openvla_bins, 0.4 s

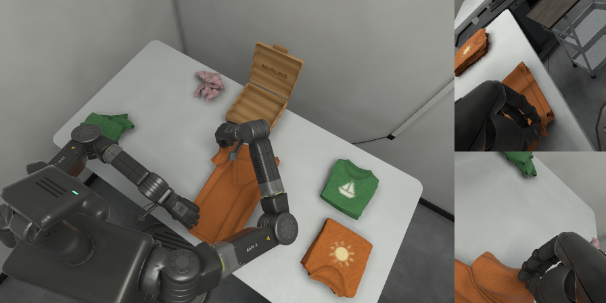R -5 -25 1070, 2 41 91, -83 -50 24, 0, tips 15 51 120, 24 52 125, 4 56 126, -13 49 121, -27 50 110. L -145 250 1004, 0 40 92, -84 -50 22, 0, tips 19 -47 121, 23 -60 126, 5 -51 123, -12 -50 122, -28 -52 110. Base. Camera 1072, -1 -41 -91

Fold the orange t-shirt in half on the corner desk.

158 143 113 128 127 128 0 128 128 128 128 128 128 128 128 128 128 128 128 128 128 128 138 133 122 128 128 128 0 128 128 128 128 128 128 128 128 128 128 128 128 128 128 128 128 128 128
